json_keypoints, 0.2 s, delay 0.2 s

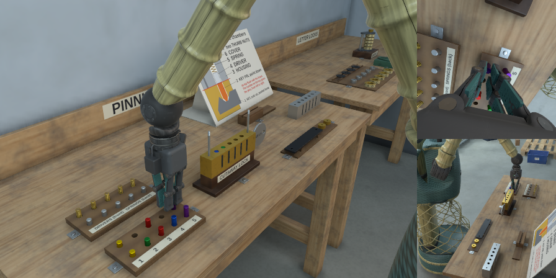R 633 -219 51, -1 0 -100, -94 33 1, 11. Camera 303 390 564, 32 -83 -46, -94 -35 -1
{"arm": {"points": [634.6, -219.0, 171.0, 648.1, -224.5, 50.9, 618.8, -214.2, 51.1]}}

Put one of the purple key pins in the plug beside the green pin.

{"arm": {"points": [632.1, -225.7, 244.7, 644.3, -230.7, 124.6, 617.8, -221.4, 124.8]}}
